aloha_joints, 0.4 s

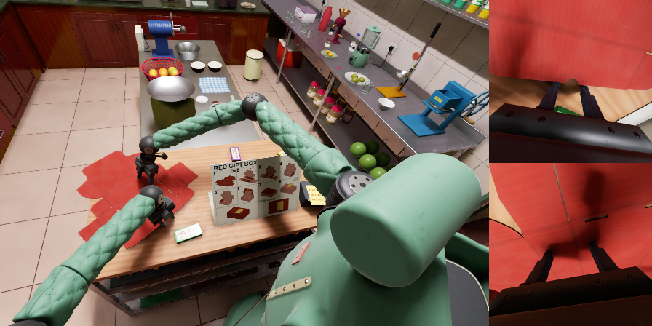R joints 85 37 -111 79 105 -50 136, 905 -193 17, 7 33 -94, -98 19 0, 70. L joints 80 22 -104 99 86 -69 65, 673 -80 19, -12 -12 -99, -22 -97 14, 40. Torso joints 744. Base. Camera 257 257 1006, 21 -63 -75, -88 -45 13
[1.397, 0.382, -1.821, 1.736, 1.495, -1.197, 1.129, 0.37, 1.486, 0.647, -1.931, 1.375, 1.839, -0.881, 2.367, 0.64, 0.744, 0.000, 0.000, 0.000]

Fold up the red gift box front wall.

[1.451, 0.353, -1.888, 1.805, 1.295, -1.209, 1.272, 0.37, 1.475, 0.643, -1.936, 1.372, 1.831, -0.869, 2.364, 0.64, 0.743, 0.000, 0.000, 0.000]
